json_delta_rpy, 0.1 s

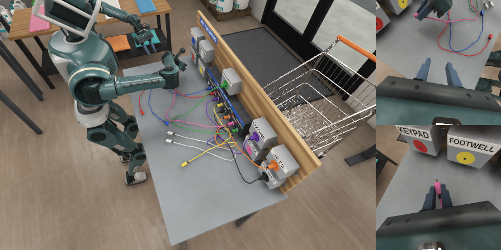R 543 103 929, 54 36 -76, 55 -84 0, 14. L 379 247 994, 26 -60 -76, -92 -39 -1, 38. Base. Camera 190 -927 1824, 20 54 -82, 94 -35 1

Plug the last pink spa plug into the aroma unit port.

{"right": {"position": {"x": -13.5, "y": -20.9, "z": 12.9}, "rotation": {"roll": 0.1, "pitch": -0.1, "yaw": -3.2}, "grip": 0.00}, "left": {"position": {"x": -13.2, "y": -24.5, "z": 0.0}, "rotation": {"roll": 0.3, "pitch": 0.4, "yaw": -6.8}}}
